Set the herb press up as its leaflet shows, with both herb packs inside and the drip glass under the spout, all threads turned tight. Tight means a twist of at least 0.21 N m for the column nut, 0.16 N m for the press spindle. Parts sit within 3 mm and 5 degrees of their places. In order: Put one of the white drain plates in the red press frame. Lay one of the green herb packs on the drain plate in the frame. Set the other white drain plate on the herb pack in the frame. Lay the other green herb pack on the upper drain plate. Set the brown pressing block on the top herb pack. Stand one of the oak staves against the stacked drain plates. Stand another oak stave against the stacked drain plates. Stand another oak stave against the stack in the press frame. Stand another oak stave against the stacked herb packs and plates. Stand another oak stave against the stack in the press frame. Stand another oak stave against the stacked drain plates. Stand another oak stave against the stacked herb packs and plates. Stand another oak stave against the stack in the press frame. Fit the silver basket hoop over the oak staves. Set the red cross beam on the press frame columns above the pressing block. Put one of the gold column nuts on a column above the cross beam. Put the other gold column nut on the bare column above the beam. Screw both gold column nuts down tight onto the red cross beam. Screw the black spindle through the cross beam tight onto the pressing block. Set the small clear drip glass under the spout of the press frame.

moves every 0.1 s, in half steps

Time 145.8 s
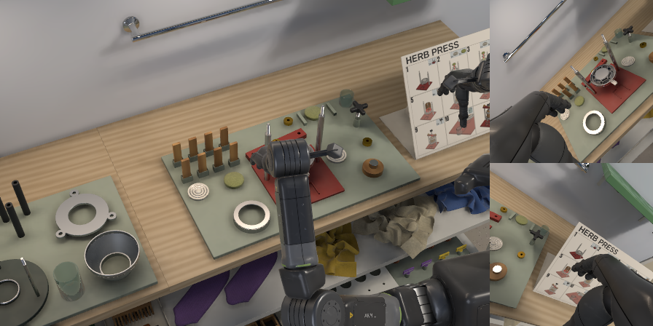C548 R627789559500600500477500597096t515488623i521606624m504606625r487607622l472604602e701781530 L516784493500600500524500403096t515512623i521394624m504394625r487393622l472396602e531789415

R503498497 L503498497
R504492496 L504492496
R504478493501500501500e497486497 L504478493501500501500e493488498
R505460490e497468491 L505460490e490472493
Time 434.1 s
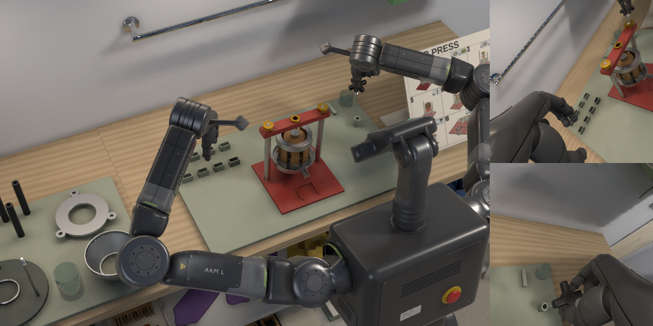C548 R576811606500600500530500595009t515529625i515561625m506545562r490543556l478542551e642775560 L477786523500600500490500400041t515481624i524426625m506425625r490460566l478461559e449768431

R409414445500486500500e425434492
R398428438500486500500e420418479
R396436433500486500500e413422474
R394442428500486500500e413436469
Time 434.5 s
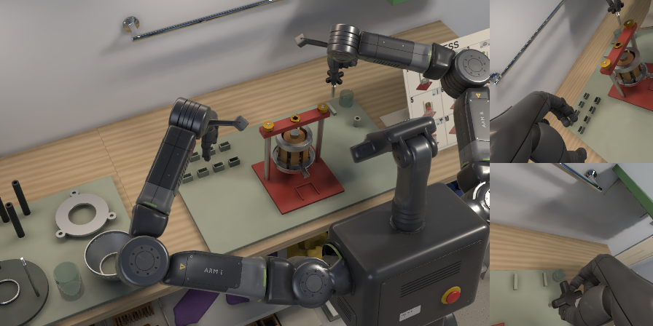C548 R555793594500600500521500598009t515529625i515561625m506545562r490543556l478542551e627761557 L477786523500600500490500400041t515481624i524426625m506425625r490460566l478461559e449768431

R401446422500488500500e417444465
R410446413501488503500e423438456
R423448403501488503500e436440453
R442454396499490502500e450448455
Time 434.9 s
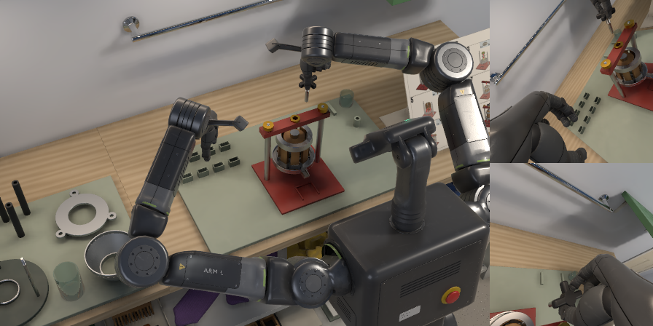C548 R536783577500600500512500599009t515529625i515561625m506545562r490543556l478542551e612749549 L477786523500600500490500400041t515481624i524426625m506425625r490460566l478461559e449768431

R460472409500492500500e464456459
R478494437e482472472
R490508469e489488486
R499508488
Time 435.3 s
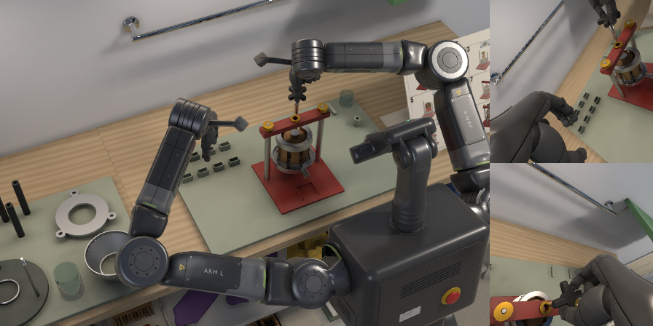C548 R530781564500600501509499600009t515529625i515561625m506545562r490543556l478542551e607743543 L477786523500600500490500400041t515481624i524426625m506425625r490460566l478461559e449768432

hold
hold
hold
R503498499
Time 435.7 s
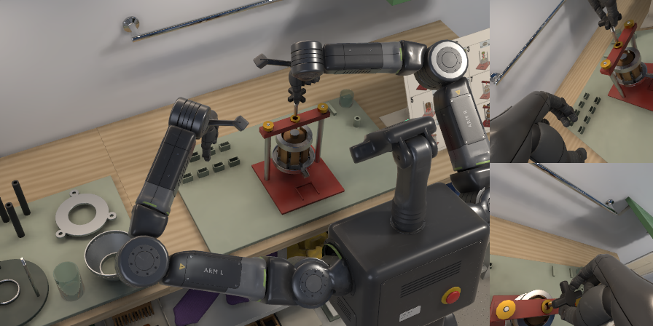C548 R530782563500600500509500600009t515529625i515561625m506545562r490543556l478542551e607743543 L477786523500600500490500400041t515481624i524426625m506425625r490460566l478461559e449768431

hold
R504500500
hold
R504498500
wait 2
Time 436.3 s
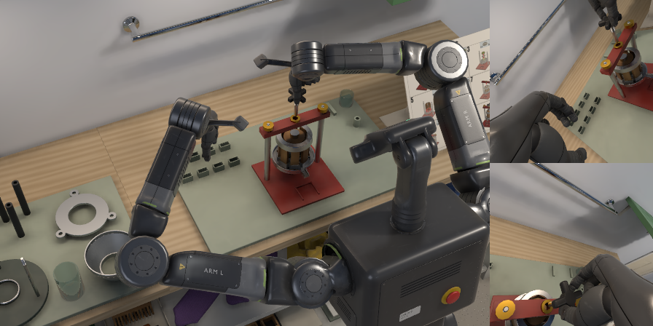C548 R530782564500600500509500600009t515529625i515561625m506545562r490543556l478542551e607743543 L477786523500600500490500400041t515481624i524426625m506425625r490460566l478461559e449768431

R503498499497500501500
hold
R503500499497500501500
R503504499
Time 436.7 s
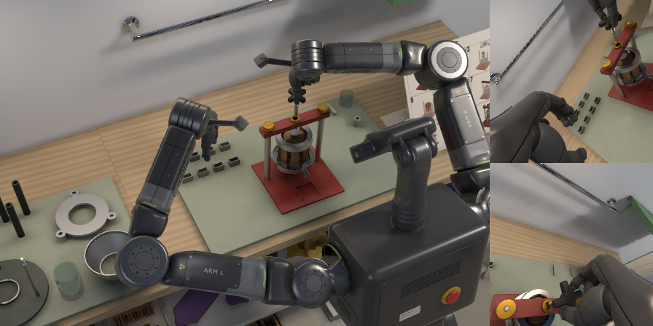C548 R530782564499600499509501600009t515529625i515561625m506545562r490543556l478542551e607743544 L477786523500600500490500400041t515481624i524426625m506425625r490460566l478461559e449768431

R503508499
R503510499
R504510500
R504510500
